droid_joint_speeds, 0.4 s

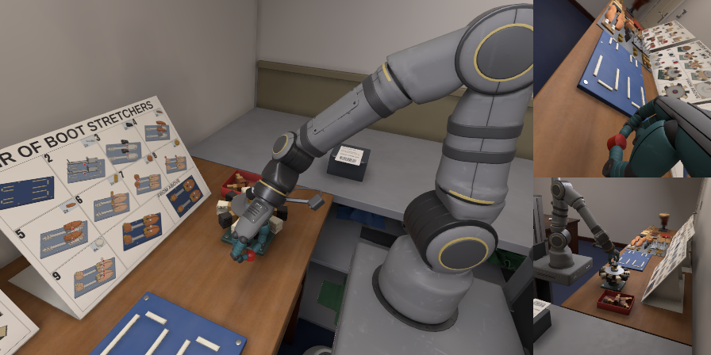R joints -18 0 -24 137 58 46 -115, 365 83 68, 2 4 -100, 40 92 4, 5, tips 15 25 90, 15 50 91, 5 37 55. Torso joints 473. Base. Camera 209 430 486, 30 -80 -53, -92 -38 6

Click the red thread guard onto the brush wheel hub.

[0.28, -0.23, -0.16, -0.38, -0.47, 0.17, 0.80, 1.00, 0.000, 0.000, 0.000, 0.000, 0.000, 0.000, 0.000, 0.001, -0.004, 0.000, 0.000, 0.000, 0.000]
